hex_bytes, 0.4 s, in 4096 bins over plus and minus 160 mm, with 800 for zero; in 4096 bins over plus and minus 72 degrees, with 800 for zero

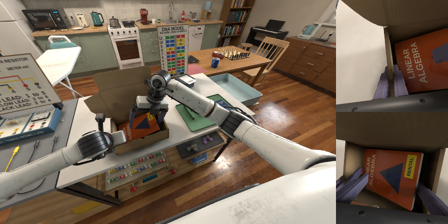R -116 449 350, -35 94 -4, 88 34 34, 128. L -260 494 293, -22 81 54, 93 0 37, 9. Base. Head -17 46. Camera 520, 0 72 70, 100 0 0

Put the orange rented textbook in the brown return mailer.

7D48F09CA6807F87E3006800800800800800800FFF800800800800800
